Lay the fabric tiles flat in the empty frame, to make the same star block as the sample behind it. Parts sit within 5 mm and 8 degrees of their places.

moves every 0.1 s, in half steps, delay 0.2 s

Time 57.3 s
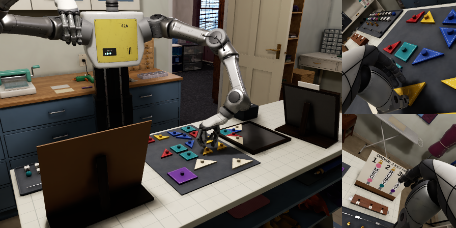C521 R412528506500600500538500408104t509490633i525612635m507613635r489613631e323513525 L538640525500600500599500513023t515469634i525429635m507430635r489457571e553539593

L497504501t500498500i500502500m500502500
L497516501t501496500i500505500m500505500
L497522501t501496500
L499518502t501496500i500505500m500505500
L499508502t501496500i500505500m500505500
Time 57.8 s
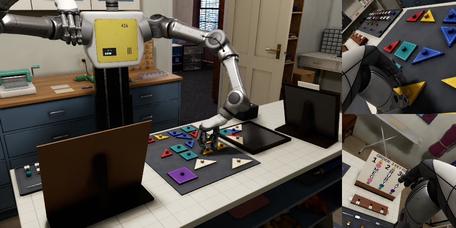C521 R412528506500600500538500408104t509490633i525612635m507613635r489613631e323513525 L537642525500600500599500513020t516468634i525431635m507432635r489457571e553541593

L499502504i500505500m500505500
L499500504t501496500i500505500m500505500
Lt500501500i500500499m500505500
Li500499500m500505500
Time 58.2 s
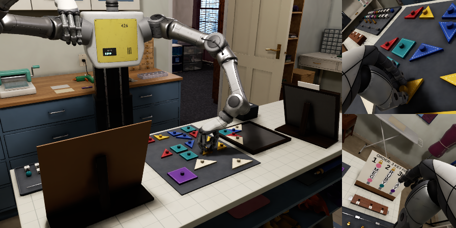C521 R412528506500600500538500408104t509490633i525612635m507613635r489613631e323513525 L537645525500600500599500513010t516464634i525437636m507438635r489457571e552543593

Lt500497499i500503499m500500499
Lt501492498i499506499m500501498r500500499
Lt501488497m500501498r500500497
Lt501490498m500503499
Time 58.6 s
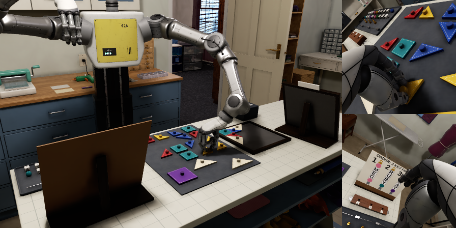C521 R411528506500600500538500408104t509490633i525612635m507613635r489613631e323513525 L537645525500600500599500513008t516465634i526437636m507442636r489457571e552543593

L499496502t501490497r500500497
L499482504t501491497i499506498r500500497
L501472504500498500500t501492498r500500497
L504472506498492499500
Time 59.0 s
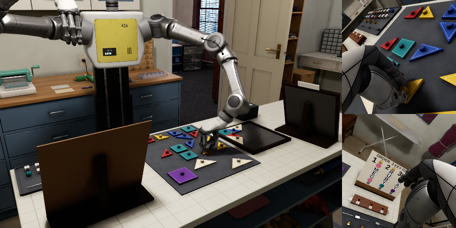C521 R412528506500600500538500408104t509490633i525612635m507613635r489613631e323513525 L537645525500600500599500513006t516462634i526438636m507442635r489457568e552543593

L509476512500484500500t501492498r500499497
L513476517500472500500
L518476521500462500500
L523480525499454502500t501492497m500502499r500499497
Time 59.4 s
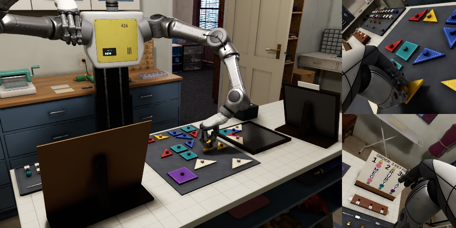C521 R412528506500600500538500408104t509490633i525612635m507613635r489613631e323513525 L538640526500600500598500519005t516462634i526438636m507442635r489456565e555538596

L526484529499450502500
L526490529500448500500
L526494529500448500500t501492498r500498499
L526496529498450499500
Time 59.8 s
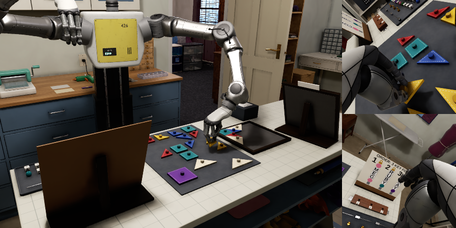C521 R412528506500600500538500408104t509490633i525612635m507613635r489613631e323513525 L543636531500600500586500550005t516462634i526438636m507442635r489455561e564531607

L525496526498450499500
L524498528500448500500
L524498528500448500500
L525498526498450499500
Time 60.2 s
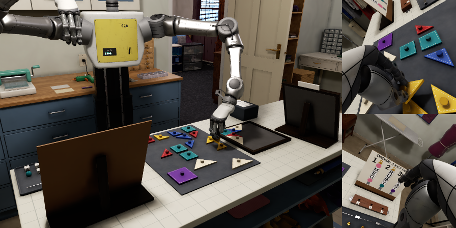C521 R412528506500600500538500408104t509490633i525612635m507613635r489613631e323513525 L549635536500600500560500580005t516462634i526438636m507442635r489453560e569527620

L525498526498450499500
L524498528500448500500
L524498528500448500500
L524500528500450500500
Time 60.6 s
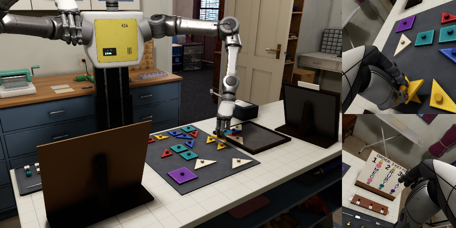C521 R412528506500600500538500408104t509490633i525612635m507613635r489613631e323513525 L555635542500600500525500597005t516462634i526438636m507442635r489453560e573527631

L525498526498450499500
L525498526498450499500t501492498i498507498m500501500
L524498528500448500500
L525498526501448498500
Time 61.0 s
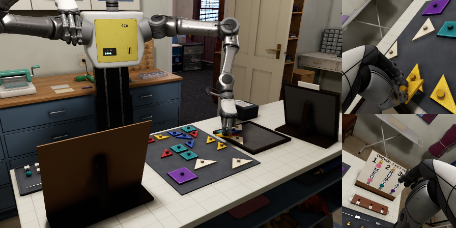C521 R412528506500600500538500408104t509490633i525612635m507613635r489613631e323513525 L561635548499600500486500599005t516462634i526438636m507442635r489453560e574529639

L525500526501450498500
L523500525501450498500
L524500528500450500500e499504491
L525498526500448500500
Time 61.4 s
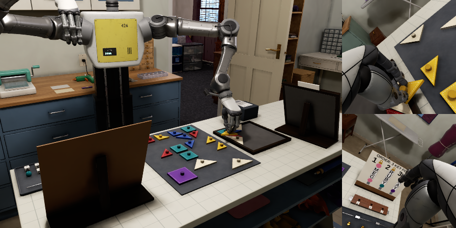C521 R412528506500600500538500408104t509490633i525612635m507613635r489613631e323513525 L566635553499600500449500586006t516462634i526438636m507442635r489453560e575531643

L523498525501448498500
L523500525503450499500
L523502525502450501500
L525502526501448498500
